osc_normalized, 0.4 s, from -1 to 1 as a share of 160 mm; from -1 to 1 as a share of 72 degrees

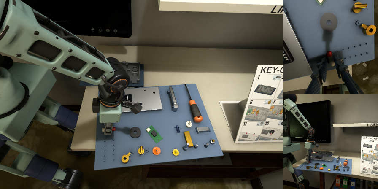R 354 18 37, -16 -4 -99, 28 -96 0, 23. Base. Camera 506 -229 613, -7 59 -81, 99 16 3

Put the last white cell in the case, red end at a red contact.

[0.002, -0.002, -0.008, 0.000, 0.000, 0.000, 0.86, 0.000, 0.000, 0.000]
